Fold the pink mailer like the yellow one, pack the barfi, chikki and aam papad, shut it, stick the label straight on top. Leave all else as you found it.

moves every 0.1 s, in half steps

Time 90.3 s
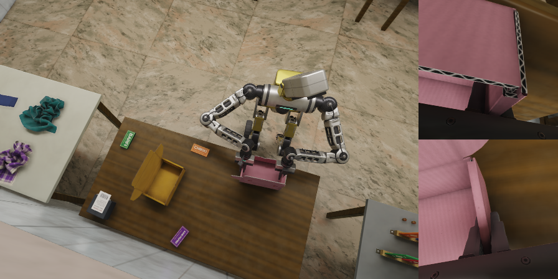C571 R528911333490586450402500521009e476872403 L587913322489586450598500479009e664878349

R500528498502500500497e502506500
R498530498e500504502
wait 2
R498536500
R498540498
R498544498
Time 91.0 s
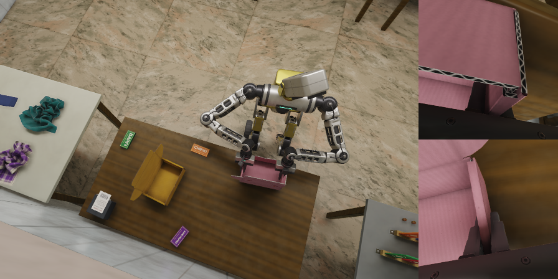C571 R528911333490586450402500520009e476871402 L587913322489586450598500480009e664878349

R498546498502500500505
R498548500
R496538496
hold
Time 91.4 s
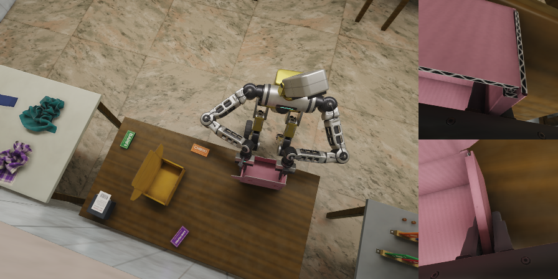C571 R529913334491588454402500520014e476872402 L587913322489586450598500480009e664878349

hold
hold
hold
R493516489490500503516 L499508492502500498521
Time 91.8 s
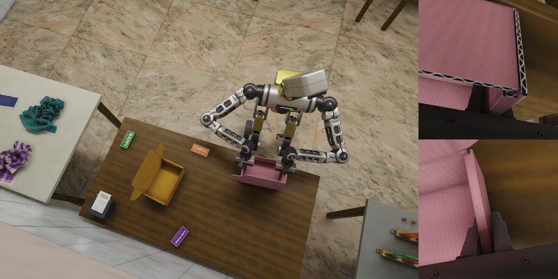C571 R529913334491589455402500520014e477872402 L587913322489586450598500480009e664878349

R491504485490498503500 L493500487502498498500
R491500485
R496494496 L498490498
R497460510 L507454511
